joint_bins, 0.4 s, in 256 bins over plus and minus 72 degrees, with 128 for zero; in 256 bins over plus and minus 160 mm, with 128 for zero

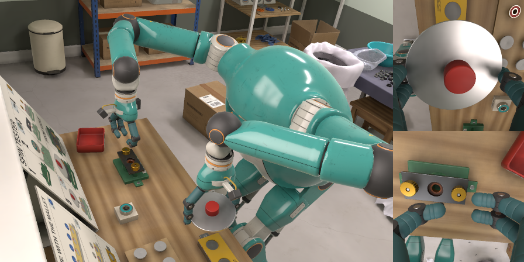R joints 122 62 -76 110 98 -89 156, 487 -109 88, 1 -1 -100, 18 -98 1, 30, tips 0 -24 129, 12 23 131, -12 23 131. L joints 149 97 -106 129 -72 83 58, 414 274 128, 0 0 -100, 100 -1 0, 93, tips 0 58 146, 12 -54 147, -12 -51 147. Torso joints 291. Base. Camera 804 803 797, -43 -70 -56, -88 46 10

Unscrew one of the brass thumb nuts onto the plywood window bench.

127 128 127 129 127 129 134 60 128 128 128 128 128 128 128 128 128 128 128 128 128 128 128 128 159 128 128 128 128 128 128 128 128 128 128 128 128 128
